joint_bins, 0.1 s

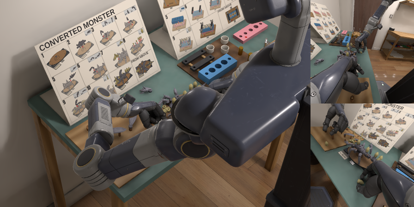R joints 75 77 -140 107 42 -9 46, 351 -186 18, -14 29 -95, 91 41 0, 11, tips 15 29 124, 15 65 126, 6 44 75, -10 40 66, -21 39 60. L joints 39 55 -92 68 115 -79 -40, 367 52 79, -69 -16 -70, -23 97 0, 13, tips 15 -27 125, 15 -67 126, 7 -44 74, -10 -40 66, -21 -39 60. Torso joints 648. Base. Camera -402 787 1345, 50 -46 -73, -66 -75 1

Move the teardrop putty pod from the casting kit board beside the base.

122 133 123 124 134 140 131 29 128 128 128 128 128 128 128 128 128 128 128 128 128 128 128 128 128 128 128 128 128 128 36 128 128 128 128 128 128 128 128 128 128 128 128 128 128 128 128 128 128 128
